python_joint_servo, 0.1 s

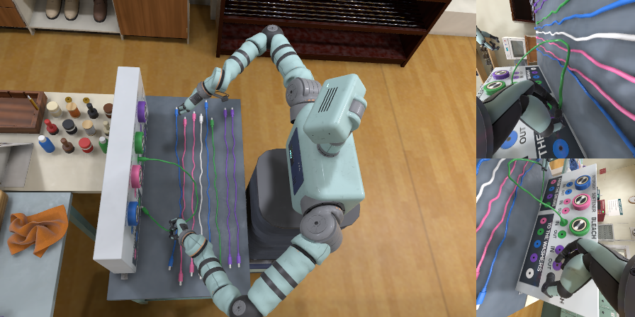R joints 24 82 -28 130 61 -60 16, 451 -308 222, 44 -36 -82, 62 78 -1, 14, tips 14 21 90, 14 58 92, 6 36 62. L joints 62 58 -93 103 8 -17 24, 494 139 64, 66 1 -75, -1 100 1, 0, tips 15 -30 91, 16 -44 93, 6 -36 60. Torso joints 311. Base. Camera 414 456 1382, -13 -42 -90, -99 4 12
right.servo_j([0.421, 1.423, -0.484, 2.271, 1.057, -1.050, 0.283])
right.gripper.move(0.014)
right.move_thumb(0.014, 0.021, 0.090)
right.move_index(0.014, 0.058, 0.092)
right.move_middle(0.006, 0.036, 0.062)
left.servo_j([1.089, 1.010, -1.617, 1.801, 0.132, -0.304, 0.411])
left.gripper.move(0.000)
left.move_thumb(0.015, -0.030, 0.091)
left.move_index(0.016, -0.044, 0.093)
left.move_middle(0.006, -0.036, 0.060)
torso.move(0.311)
base.move(0.000, 0.000, 0.000)

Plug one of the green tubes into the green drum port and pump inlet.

right.move_thumb(0.014, 0.020, 0.090)
right.move_index(0.015, 0.058, 0.092)
left.servo_j([1.067, 1.030, -1.581, 1.956, 0.195, -0.519, 0.481])
left.move_thumb(0.015, -0.038, 0.087)
left.move_index(0.018, -0.036, 0.087)
left.move_middle(0.006, -0.036, 0.058)
